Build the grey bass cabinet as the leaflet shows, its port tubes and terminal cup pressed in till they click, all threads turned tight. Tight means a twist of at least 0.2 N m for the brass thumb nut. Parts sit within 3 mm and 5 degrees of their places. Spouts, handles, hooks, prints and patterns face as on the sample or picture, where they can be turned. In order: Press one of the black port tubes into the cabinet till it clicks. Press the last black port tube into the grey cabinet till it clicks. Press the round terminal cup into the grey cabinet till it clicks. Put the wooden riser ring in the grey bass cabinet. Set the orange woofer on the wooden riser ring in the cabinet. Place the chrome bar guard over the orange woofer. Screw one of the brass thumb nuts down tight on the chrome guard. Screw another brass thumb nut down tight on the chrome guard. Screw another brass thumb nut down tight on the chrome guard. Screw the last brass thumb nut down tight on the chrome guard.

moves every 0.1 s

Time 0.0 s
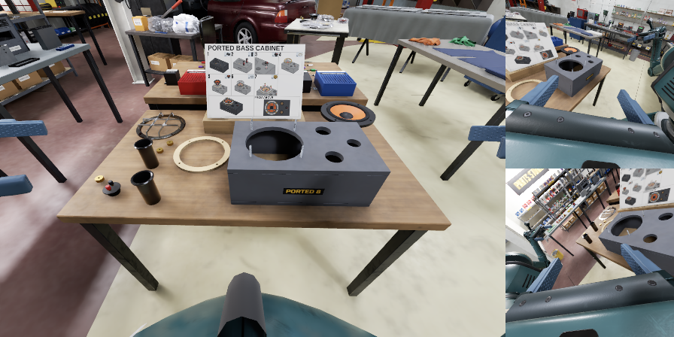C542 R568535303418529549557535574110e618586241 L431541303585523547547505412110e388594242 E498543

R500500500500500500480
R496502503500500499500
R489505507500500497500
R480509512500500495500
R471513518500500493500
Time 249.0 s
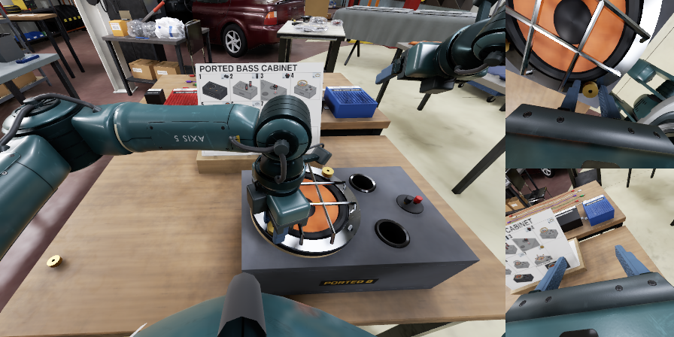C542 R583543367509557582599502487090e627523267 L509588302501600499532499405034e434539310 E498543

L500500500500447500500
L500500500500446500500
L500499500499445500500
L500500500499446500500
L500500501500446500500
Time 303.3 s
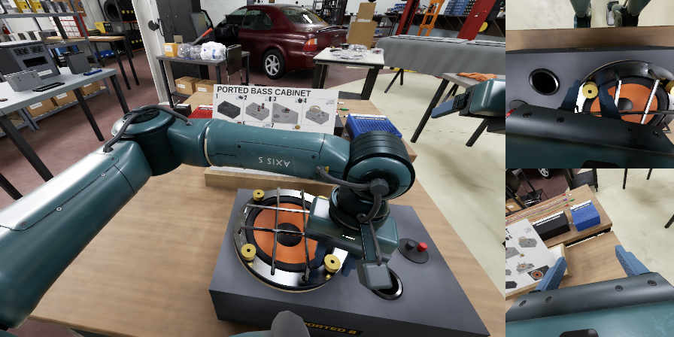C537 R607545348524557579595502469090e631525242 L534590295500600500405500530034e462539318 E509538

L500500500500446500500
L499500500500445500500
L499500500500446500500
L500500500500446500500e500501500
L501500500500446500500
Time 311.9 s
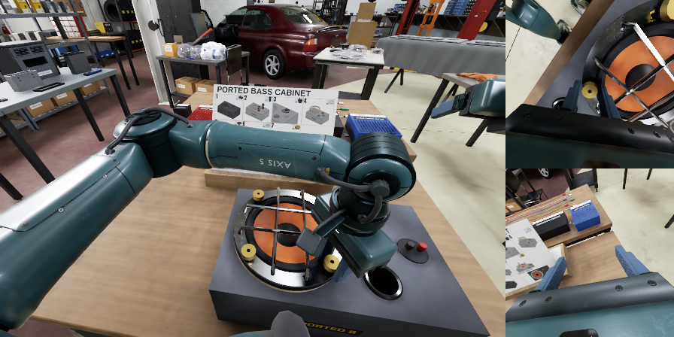C537 R607545348524557579595502469090e631525242 L534590295500600500467500594034e462540318 E509538

hold
L500500500500498500500
L500500500500487500500
L500500500500474500500
L500500500500462500500
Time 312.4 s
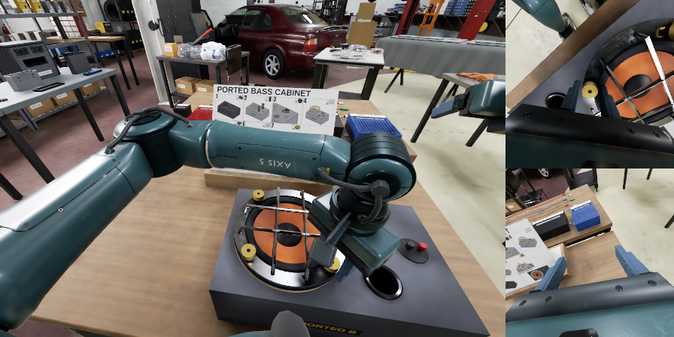C537 R607545348524557579595502469090e631525242 L534590295500600500443500582034e462540318 E509538

L500500500500454500500
L500500500500451500500
L500500500500452500500
L500500500500458500500
L500500500500468500500
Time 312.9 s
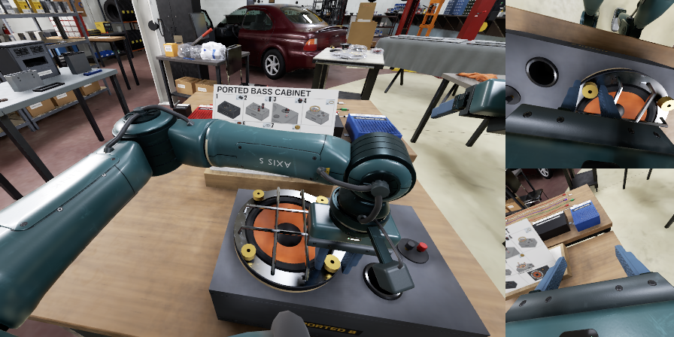C537 R607545348524557579595502469090e631525242 L534590295500600500402500518034e462539318 E509538

L500500500500481500500
hold
hold
L499500500500501500480
hold
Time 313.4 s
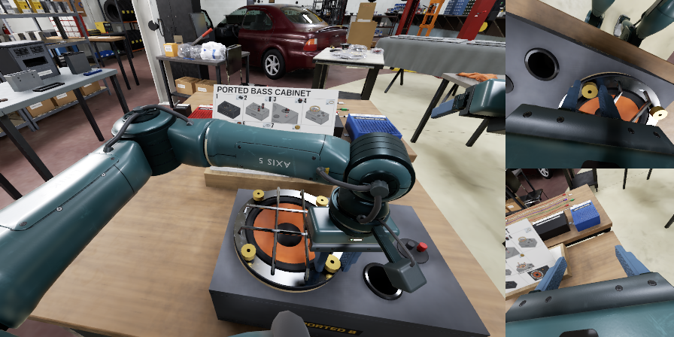C537 R607545348524557579595502469090e631525242 L534590295500600500400500502029e462539318 E509538

L500500500500500500500
hold
L500500500500502500500
L500500500500512500500
L500500500500524500500
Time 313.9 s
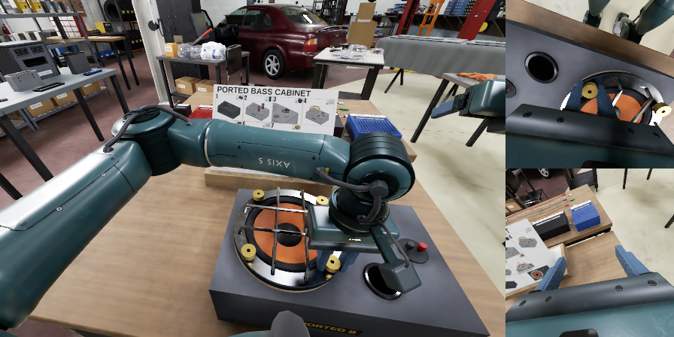C537 R607545348524557579595502469090e631525242 L534590295500600500401500513026e462539318 E509538

L500500500500536500500
L500500500500544500500
L500500500500547500500
L500500500500547500500
L500500500500548500500
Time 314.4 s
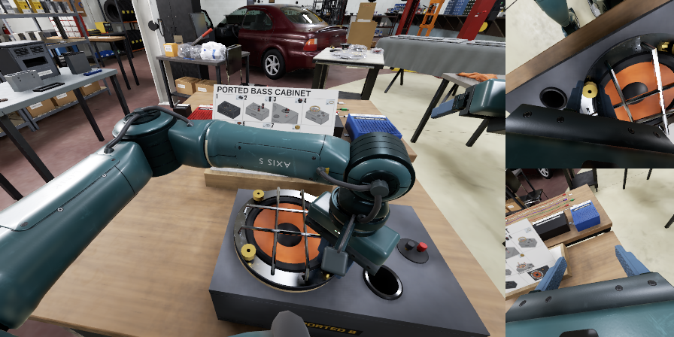C537 R607545348524557579595502469090e631525242 L534590295500600500442500581024e462539318 E509538

L500500500500546500500
L500500500500492500500
hold
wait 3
L500500500500501500500
L500500500500503500500
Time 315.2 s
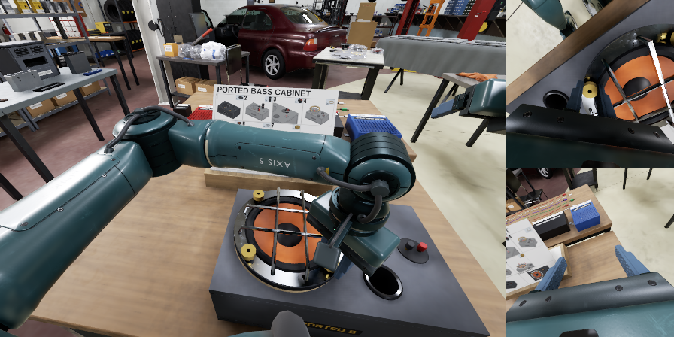C537 R607545348524557579595502469090e631525242 L534590295500600500443500582024e462539318 E509538

hold
hold
L500500500500501500514
hold
hold
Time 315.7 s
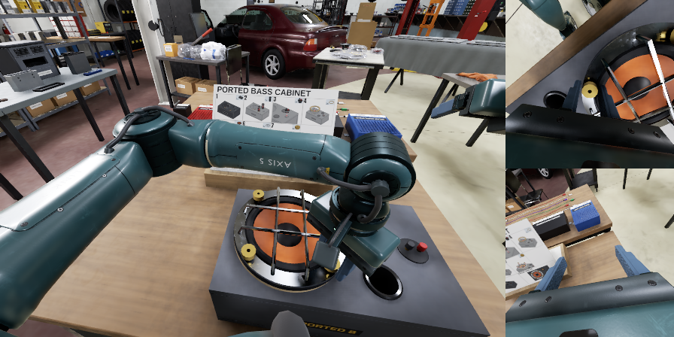C537 R607545348524557579595502469090e631525242 L534590295500600500445500583032e462539318 E509538

L500500500500501500500
L500499500
L500491500
L498482501500500500540
L488477507502498499540
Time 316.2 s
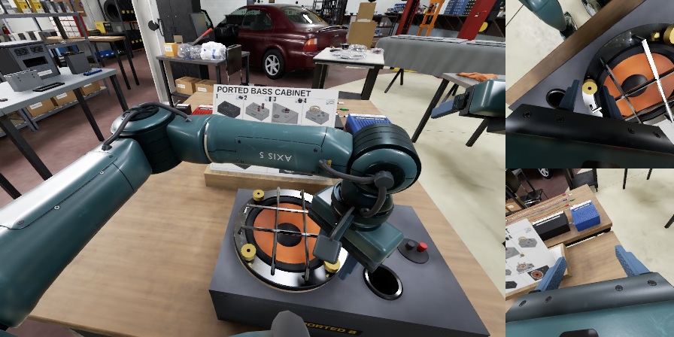C537 R607545348524557579595502469090e631525242 L533586296500600500445500584039e462537318 E509538

L476476516504495498540
L465479524505492498540
L460484528506490498532
L456487530507490497500
L456488530507490497500
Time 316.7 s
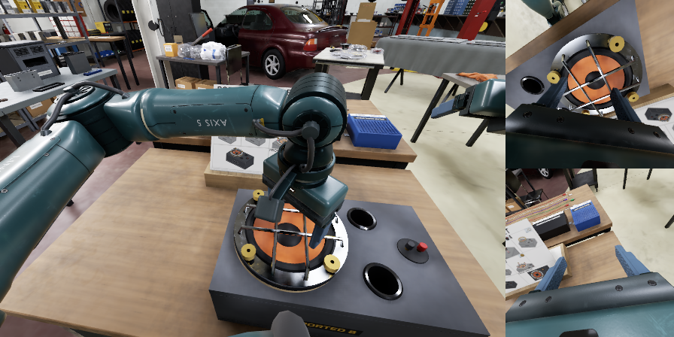C537 R607545348524557579595502469090e631525242 L517576307503600509435495576080e440532319 E509538

L455487530508490497500
L456487530508490497500
L456487530507490498500
L457487530507490498500
L455487530507490497500
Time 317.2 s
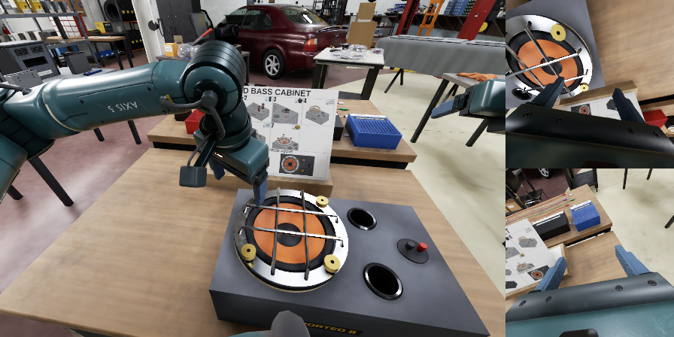C537 R607545348524557579595502469090e631525242 L491569325506597525420489559089e413531313 E509538

L455487530507490497500
L456486530507490498500
L457486530507490498500
L456487529507490497500
L457487529507490497500
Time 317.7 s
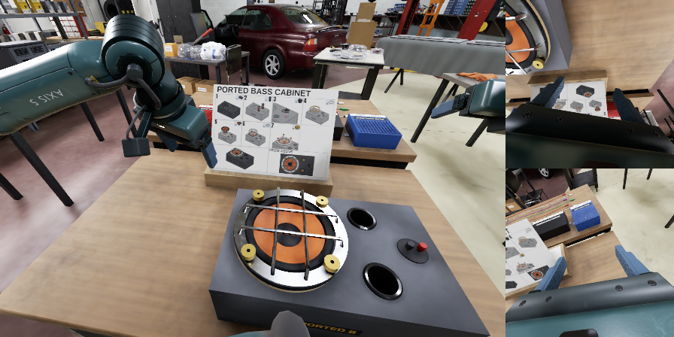C537 R607545348524557579595502469090e631525242 L466561341505592539410488542089e393532301 E509538

L463489525506492498500
L472492519505494498500
L480494513504495499500
L488496507
L495498504501499500500
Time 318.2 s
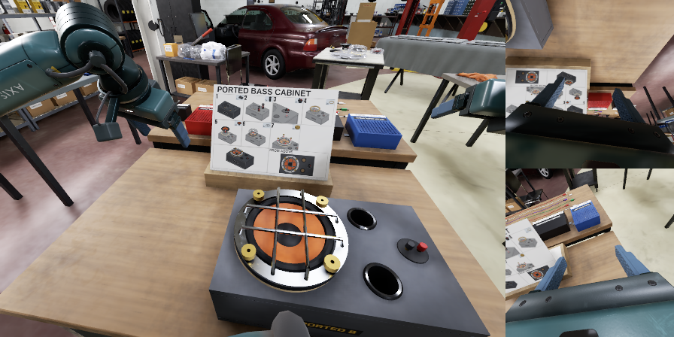C537 R607545348524557579595502469090e631525242 L452557351503588546406487531089e386533294 E509538

hold
hold
hold
hold
hold
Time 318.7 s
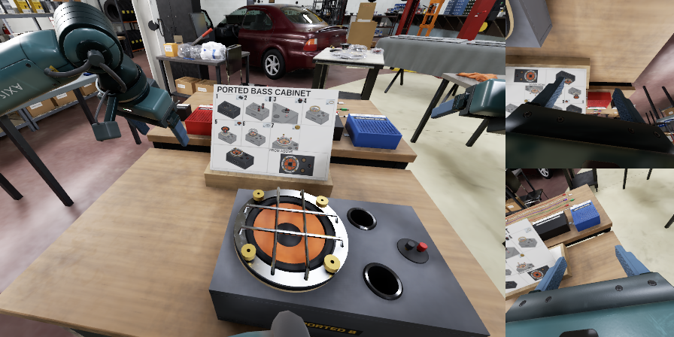C537 R607545348524557579595502469090e631525242 L451557351503588547406487530089e386534294 E509538

hold
hold
hold
hold
hold
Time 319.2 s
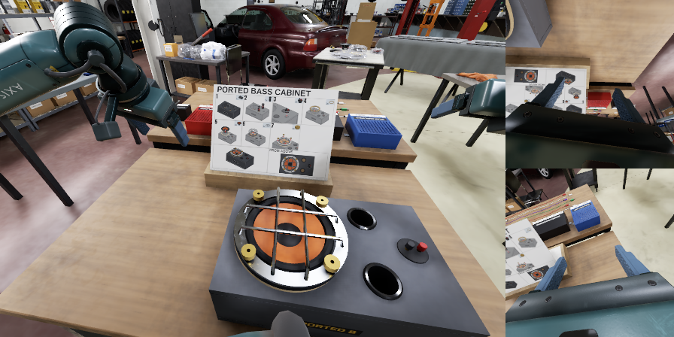C537 R607545348524557579595502469090e631525242 L451557351503588547406487530089e386534294 E509538

done
